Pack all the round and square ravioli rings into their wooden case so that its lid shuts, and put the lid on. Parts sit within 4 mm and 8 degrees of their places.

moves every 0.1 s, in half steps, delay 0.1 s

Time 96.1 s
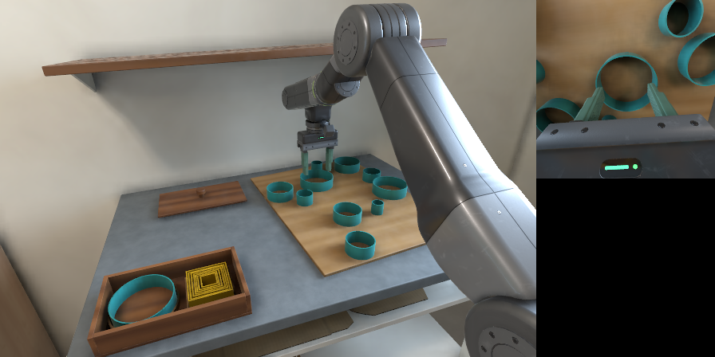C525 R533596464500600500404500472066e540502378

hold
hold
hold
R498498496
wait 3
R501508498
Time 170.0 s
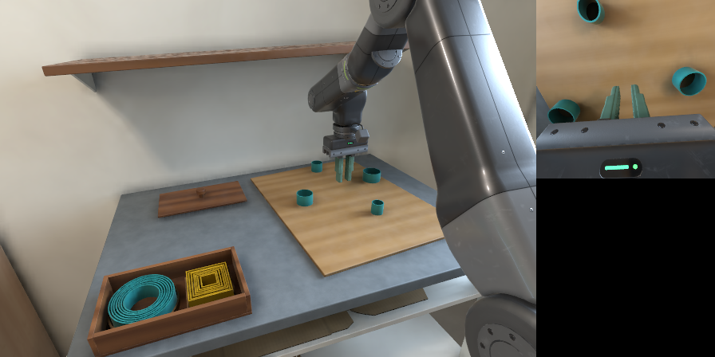C525 R552593447500600500404500471016e551488367

R582500568
R581498569
R577498567
R564500555
R548504540
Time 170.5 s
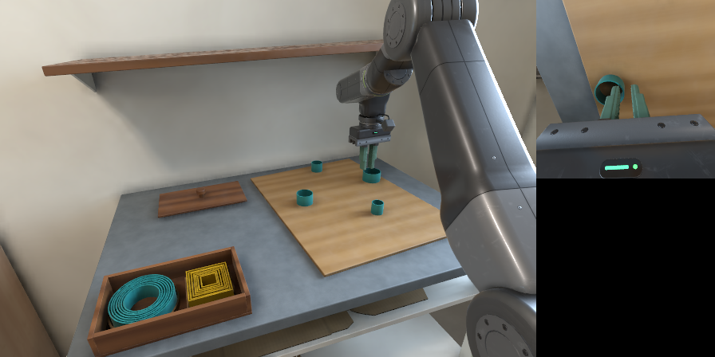C525 R574594465500600500404500471016e561500380

R526508522
R510510507
R501506498
hold
hold
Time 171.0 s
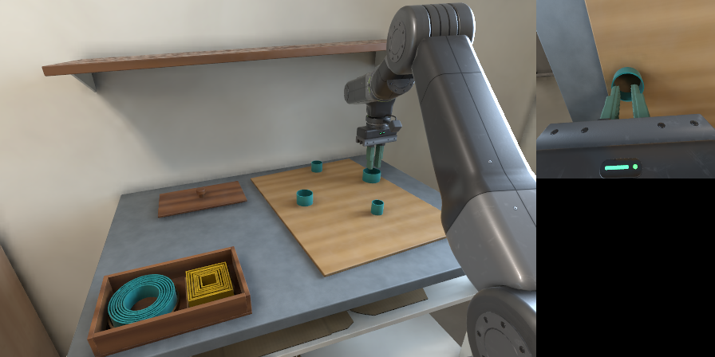C525 R577596468500600500404500471016e562503382

hold
hold
R497498498
R495498496
R495498496
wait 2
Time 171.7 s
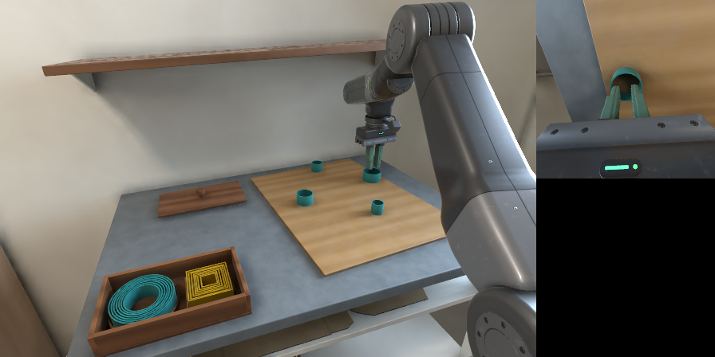C525 R577596468500600500404500471016e562503382

hold
R500506497
R498516499
R498524499
R500526497
R500522497
